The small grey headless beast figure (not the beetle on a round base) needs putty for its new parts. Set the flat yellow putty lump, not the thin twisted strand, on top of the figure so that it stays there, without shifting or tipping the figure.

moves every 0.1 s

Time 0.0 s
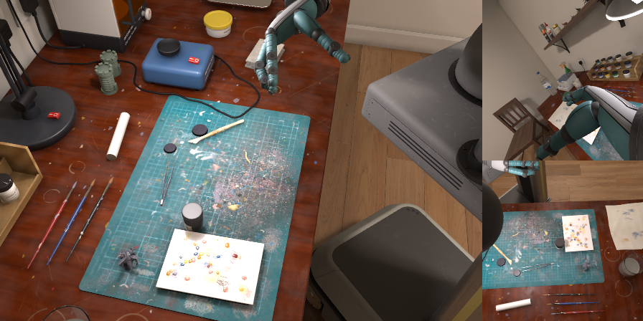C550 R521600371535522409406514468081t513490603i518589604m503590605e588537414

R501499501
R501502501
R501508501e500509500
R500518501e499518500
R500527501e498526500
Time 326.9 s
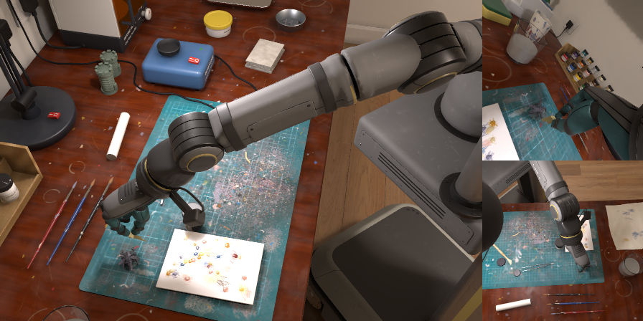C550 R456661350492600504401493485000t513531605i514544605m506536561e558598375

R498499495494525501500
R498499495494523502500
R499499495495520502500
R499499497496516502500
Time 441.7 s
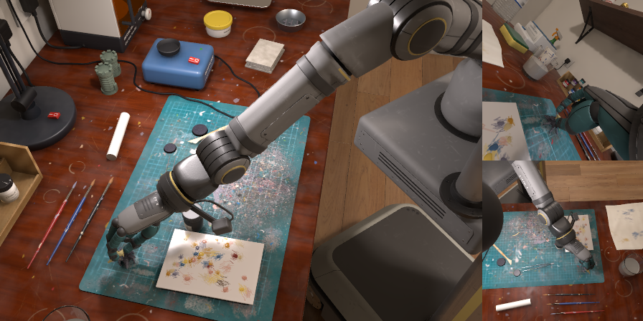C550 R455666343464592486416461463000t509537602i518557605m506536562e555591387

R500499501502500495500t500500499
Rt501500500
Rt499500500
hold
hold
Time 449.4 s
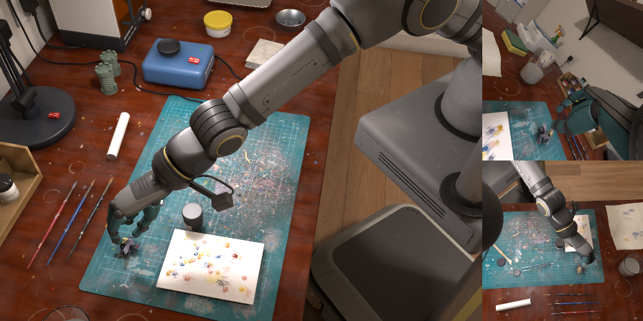C550 R458656345474596491412473461005t512529604i518557606m506536562e557584391

hold
Rt500491500i495501500
Rt500486500i496506500
Rt500482500i496512500
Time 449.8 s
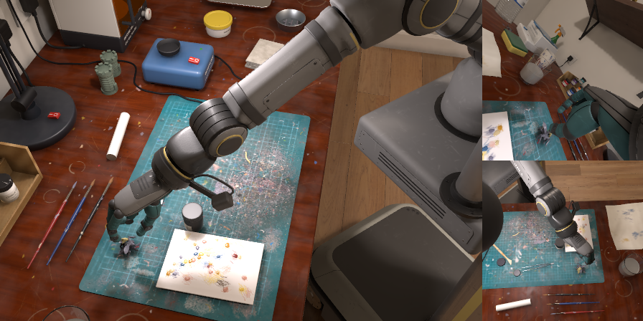C550 R458655345474596491412473461016t512520605i514561606m506536562e557584391

Rt500481500i498516500
Rt501483500i499518500
Rt501484500i500515499
Rt500484499i500512499
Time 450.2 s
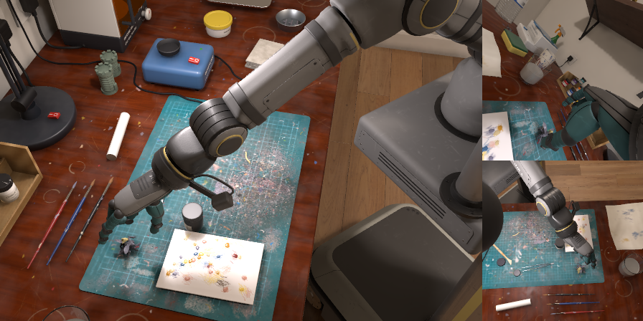C550 R458655345474596491412473461044t513501605i513580606m506536562e557584391

Rt500488498i500508498
Ri500506499
hold
hold
hold
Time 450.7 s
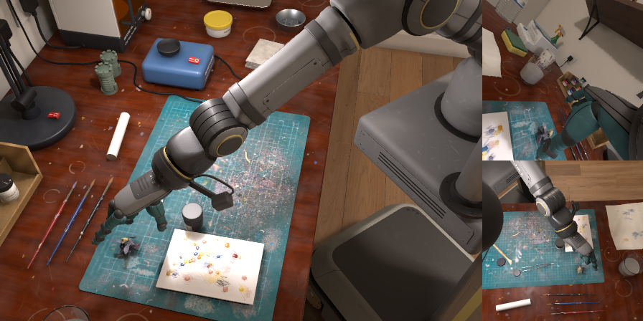C550 R458656345474596491412473461061t513490603i513589604m506536562e557584391

hold
R500499502499505499500t500510502i500491502
R500499502498509497500t500515502i500485502
R500499503497514496500t500516501i500485501
R501499504497516496500t500512500i500489500
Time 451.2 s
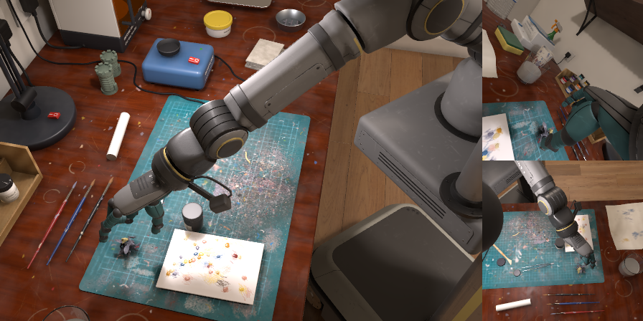C550 R458656345476597491409474468041t513502605i513575606m506536562e559585387

R501499505496519496500t500510500i500490500
R500499505496520496500t500504500i500496500
R500499505495521495500t500510499i500491499m500500499
R500500505495521495500t500503500i500498500m500500501
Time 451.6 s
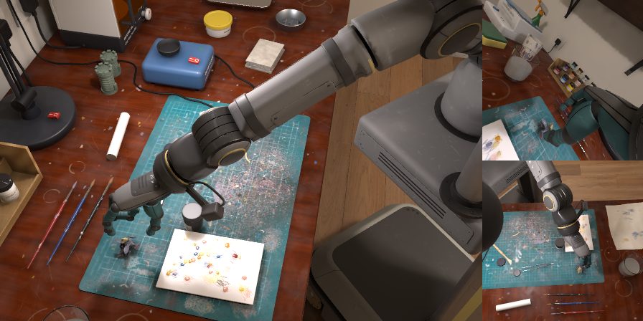C550 R458656346479597491403478489027t513512605i513566605m506536562e562586379

R501500505494522495500t500506499i500493499m499500500
R501501505494523496500t500498500i500502500m500500501
R500501505493523496500
R500502505493523497500
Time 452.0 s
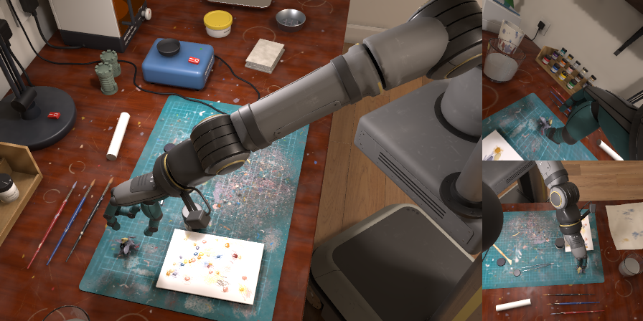C550 R458656348482598490402483514024t513514604i513564605m505536562e564590373

R501503506493523497500
R501504506493523498500
R501505506493523498500
R501505506493522499500
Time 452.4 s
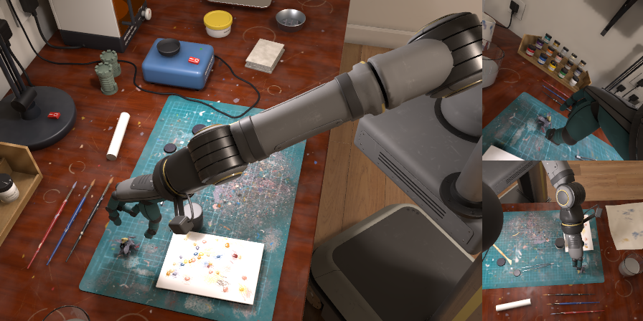C550 R458658349482597486409488539026t513513604i513566605m506536563e565594369

R501506505493521499500
R502506505493520499500
R501506505494519500500
R501505505494518500500
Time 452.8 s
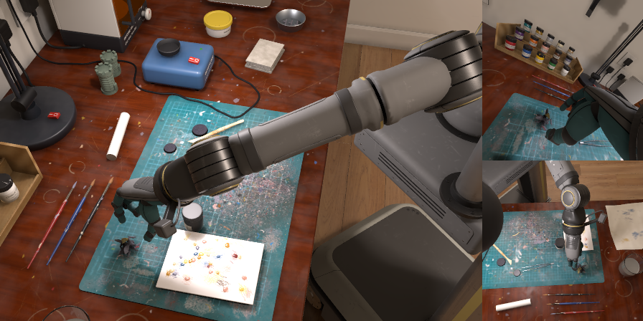C550 R458659350479596483420493559026t513513604i513566605m506536563e564598367

R501506505494517501500
R501505505495515501500
R501503503496511500500
R501501502498506500500
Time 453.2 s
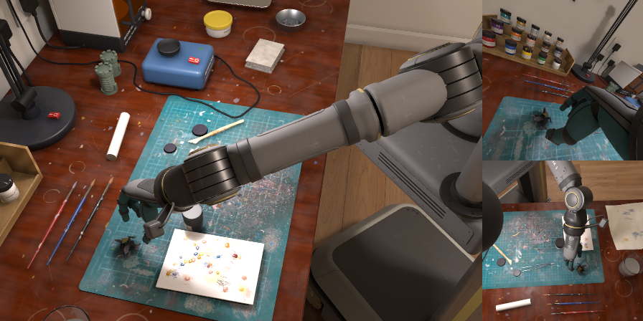C550 R458661351475595482431496572026t513513604i513566605m506536563e563602366

hold
hold
hold
R499503501500502500500t500503500i500497500
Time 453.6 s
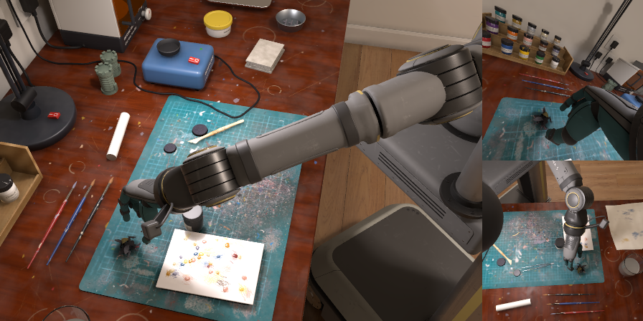C550 R458661351475595482433497574026t513513604i513566605m506536563e563602366

R498507500499503499500m500500499
R496511499499504499500t500503500m500500498
R496512498499505499500t500501500m499500500
R497513498t500502500i500498500m500500499
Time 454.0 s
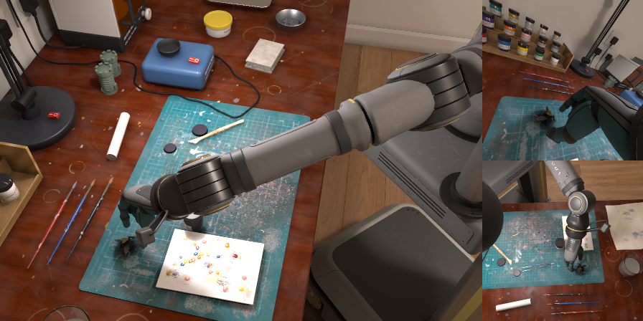C550 R457665351475595482436498577022t513516604i513563605m505536562e561607367

R497512499499503500500t500499500i500501500m500500501
R498510499t499500500i500500501
R498507500i500501500
R499505500i500499500
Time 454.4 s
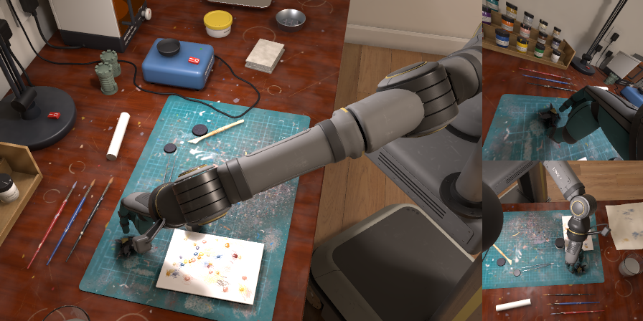C550 R456668350475595482437498578022t512516604i513563606m505536562e559611369

R499503500
hold
hold
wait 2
Rt501505500i500495500
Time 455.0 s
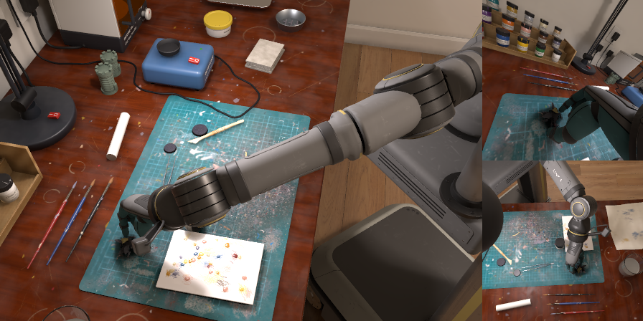C550 R456669350475595482437498578021t512516604i513562605m505536562e558612369

hold
Ri500495500
Rt500504500i500496500
Rt500504500
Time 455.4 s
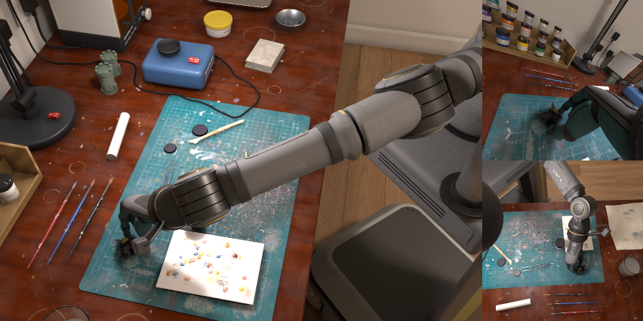C550 R456669350475595482437498578014t513520604i513557605m505536562e558612369

Rt500502500i500497500
Rt500502499i500496499m500500499
Rt500501500i500498500m500500501
Rt500502499i500497499m500500499
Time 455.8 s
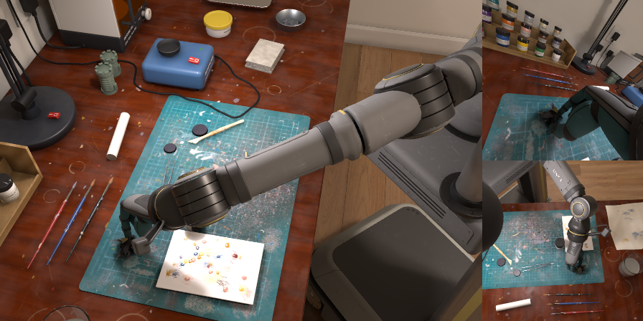C550 R456669350475595482437498578010t513523604i513554605m505536562e558612369

Rm500500498
hold
Rt500503500m500500498
hold
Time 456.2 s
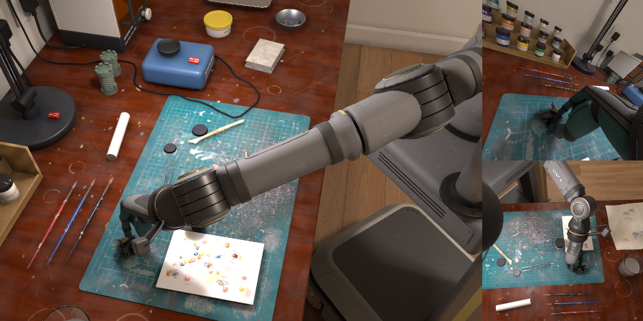C550 R456669350475595482437498578010t513523604i513553605m505536560e558612369

hold
hold
hold
R500499501500496500500
